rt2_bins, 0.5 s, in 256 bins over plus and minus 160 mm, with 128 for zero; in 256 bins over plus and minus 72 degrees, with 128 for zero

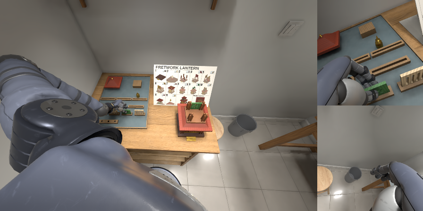R 529 -290 531, 0 0 -100, 100 0 0, 96, tips 15 -12 123, 21 106 124, 4 106 125, -13 107 122, -28 104 102. L 328 479 66, 18 -24 -95, -79 -61 0, 3, tips 15 -38 125, 24 -56 126, 6 -56 126, -10 -40 66, -21 -39 60. Base. Head 35 56. Camera 108 41 767, 46 32 -83, 58 -82 0

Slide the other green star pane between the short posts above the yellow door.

0 128 128 128 128 128 128 0 128 128 128 128 128 128 128 128 128 128 128 128 128 128 128 128 128 128 128 128 128 255 130 115 123 127 131 126 127 134 126 128 128 126 129 128 126 128 128 128 128 128
